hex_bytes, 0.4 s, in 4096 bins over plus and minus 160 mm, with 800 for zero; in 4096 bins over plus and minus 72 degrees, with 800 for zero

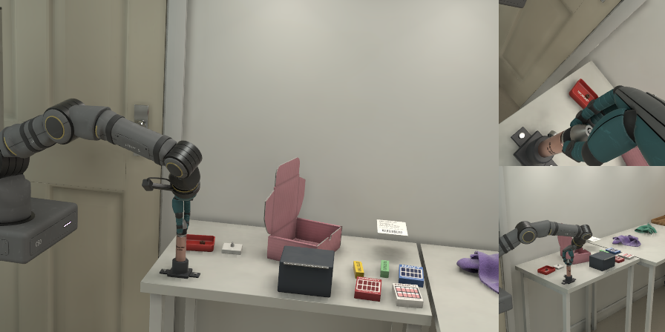R -125 554 1628, 0 100 0, 5 0 100, 16, tips 13 24 104, 18 52 106, 4 53 105. Camera 1428, 1 24 97, 100 -6 0

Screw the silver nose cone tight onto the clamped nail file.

80480182D7FF7FF864FC780C83E7DD7FB7DF7E97FE7F37F4
